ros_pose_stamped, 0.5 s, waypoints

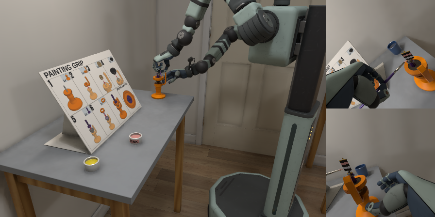R 522 159 879, 18 88 -44, 98 -21 -2, 46, tips 13 10 105, 17 68 106, 3 68 105, -11 69 102. L 474 274 952, 10 -2 -99, -79 -61 -7, 0, tips 15 -32 90, 16 -44 92, 6 -38 53, -9 -36 47. Base. Camera -244 1151 1258, 57 -72 -40, -78 -62 0
right_pose: {position: {x: 0.5222, y: 0.1588, z: 0.8786}, orientation: {x: -0.662, y: -0.530, z: -0.407, w: 0.339}}
right_gripper: {position: 0.0457}
right_thumb: {thumb_x: 0.0132, thumb_y: 0.0101, thumb_z: 0.1049}
right_index: {index_x: 0.0174, index_y: 0.0683, index_z: 0.1057}
right_middle: {middle_x: 0.0032, middle_y: 0.0685, middle_z: 0.1055}
right_ring: {ring_x: -0.0106, ring_y: 0.0689, ring_z: 0.1022}
left_pose: {position: {x: 0.4739, y: 0.2739, z: 0.9524}, orientation: {x: -0.897, y: 0.439, z: -0.050, w: 0.015}}
left_gripper: {position: 0.0000}
left_thumb: {thumb_x: 0.0149, thumb_y: -0.0316, thumb_z: 0.0904}
left_index: {index_x: 0.0158, index_y: -0.0443, index_z: 0.0916}
left_middle: {middle_x: 0.0055, middle_y: -0.0375, middle_z: 0.0526}
left_ring: {ring_x: -0.0086, ring_y: -0.0360, ring_z: 0.0467}
base: {forward: 0.0000, left: 0.0000, turn_left: 0.000}

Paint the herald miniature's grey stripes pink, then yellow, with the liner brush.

right_pose: {position: {x: 0.5220, y: 0.1598, z: 0.8788}, orientation: {x: -0.662, y: -0.531, z: -0.406, w: 0.339}}
right_gripper: {position: 0.0459}
right_thumb: {thumb_x: 0.0137, thumb_y: 0.0097, thumb_z: 0.1049}
right_middle: {middle_x: 0.0037, middle_y: 0.0691, middle_z: 0.1054}
right_ring: {ring_x: -0.0105, ring_y: 0.0691, ring_z: 0.1020}
left_pose: {position: {x: 0.4778, y: 0.2728, z: 0.9506}, orientation: {x: -0.896, y: 0.440, z: -0.049, w: 0.017}}
left_thumb: {thumb_x: 0.0161, thumb_y: -0.0417, thumb_z: 0.0855}
left_index: {index_x: 0.0188, index_y: -0.0323, index_z: 0.0817}
left_ring: {ring_x: -0.0086, ring_y: -0.0360, ring_z: 0.0466}
base: {forward: 0.0005, left: 0.0006, turn_left: 0.001}
